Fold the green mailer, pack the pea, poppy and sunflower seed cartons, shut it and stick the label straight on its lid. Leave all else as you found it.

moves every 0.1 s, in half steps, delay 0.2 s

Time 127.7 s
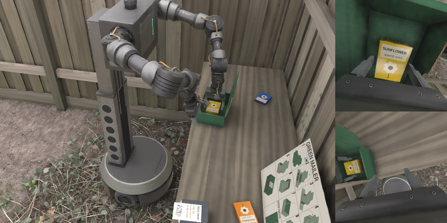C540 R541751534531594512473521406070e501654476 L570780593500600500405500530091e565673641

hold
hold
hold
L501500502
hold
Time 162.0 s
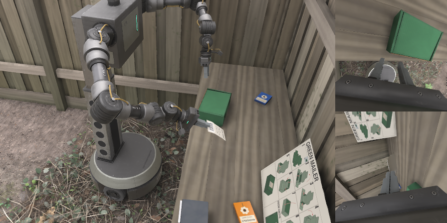C540 R553739514590543501457590501000e448684474 L563752633507595469470473409032e547661708

R526504625500516503500 L535502474498502507500
R525504626500516503500e601548582 L535500474498504507493
R525502624500516503500e604538592 L535500474498504507500
R526502625501516504500e608528604 L535502474498504507494
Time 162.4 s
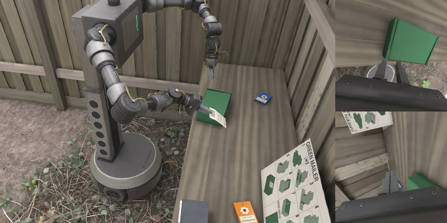C540 R557739536589545492456589505000e462692483 L569752628502595468470470409026e548662703

R526504625501516504500 L535502474498502507500
R526502628500516503500 L535502474498502507495
R523504628500516503500 L535500474498502507500
R523502628500516503500 L535502474498504507495
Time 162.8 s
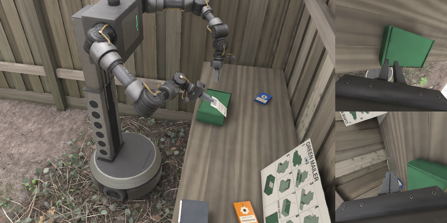C540 R562740561587547483454588510000e482698503 L576753623496594467469467411013e550663695

R525502626501514504500 L535502474498504507500
R523502618501514504500 L531502474496504505500
R515502576 L520500483
R505500534 L510500493
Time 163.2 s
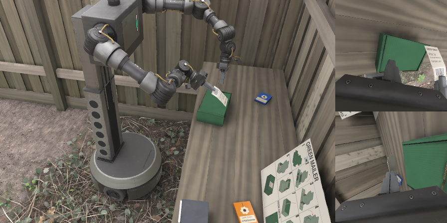C540 R567741586583549474453587515000e496702529 L584753617490593465469464412000e550664684

hold
R498498497500500500500
hold
hold
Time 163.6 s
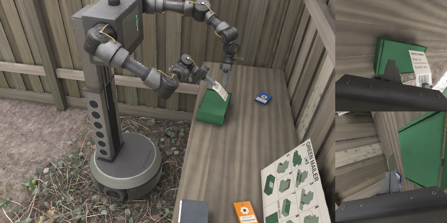C540 R569741596581550471453587517000e499705540 L586753615489593464468462413000e550665679

R500534500
R499566498
R493580500 L499498498501500502500
R488566504 L497502490
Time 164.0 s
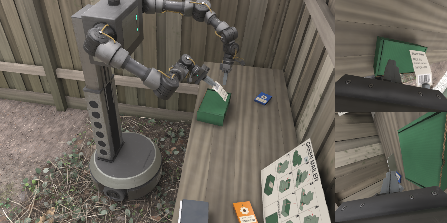C540 R569742596581550471453587517000e498705541 L586753615489593464468463413000e550665679

R480554507 L494518449
R476544508 L489538406501500502500
R478538507 L483556378
R480536503 L481562382
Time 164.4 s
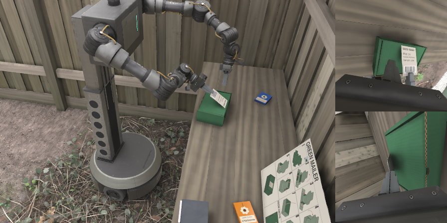C540 R567756596581550471453587517000e496709544 L586754612489593464469463413000e549666675

R485532504 L486544421500502500500
R489526506 L493518468
R495516506
hold
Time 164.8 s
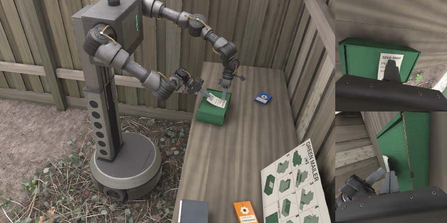C540 R563764597581550471453587517000e496711546 L582765591487593465469463413000e541676648

hold
hold
hold
hold
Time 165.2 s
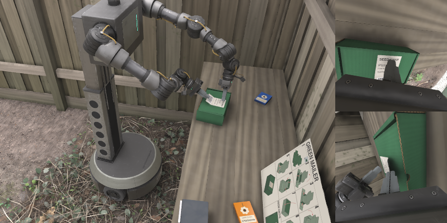C540 R563766598581550471453587517000e495712547 L583765591487593465468463413000e540677647

R500500500
L501502502
L500512500
L499524498
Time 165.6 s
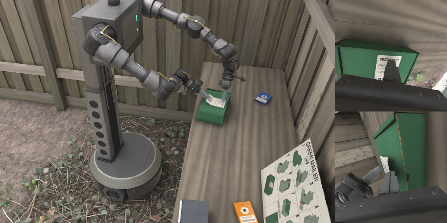C540 R563766598581550471453587517000e495712546 L583765591487593465468463413000e540677647

L499526498
L500520500
L500512500
R500500500500500500512 L498508501
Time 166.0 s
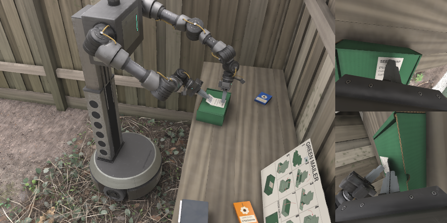C540 R563766598581550471453587517000e495712546 L583769591487593465468463413000e538680645

L497498502
L491488504500498500500
R502498499 L467488512499498498500
R502494499 L447490520498498494500
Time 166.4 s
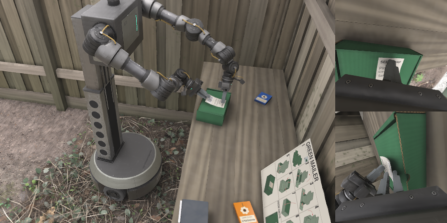C540 R563766598582550471453587517012e495712546 L583769591487593465468463413000e539680645

R503492500 L452498519498498494500e527508592
R503492500 L473510510
R502496499 L491518502
L498518497500500500500
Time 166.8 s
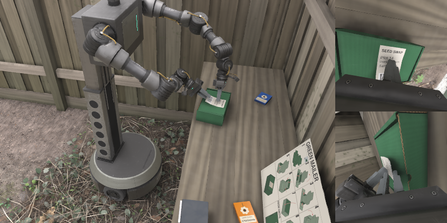C540 R563765598581550471453587517012e495711546 L575767594491593464469463413000e545679664

R497496500 L499512498
R492494503
R486488508
R478486507500500500508
